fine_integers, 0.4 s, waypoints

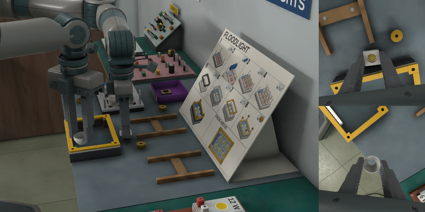R 645 -281 117, 0 0 -100, 97 -25 0, 37. L 681 -78 28, 0 0 -100, 39 -92 0, 33. Base. Camera 1112 -1189 657, -26 87 -42, 96 27 -2
64458,-28132,11745,24882,19171,-2,3667,68137,-7838,2832,30784,6237,35,3326,0,0,0

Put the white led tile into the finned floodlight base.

64444,-28119,11764,24867,19161,-19,3368,64812,-2107,8119,31420,91,-10,2586,1,0,-2
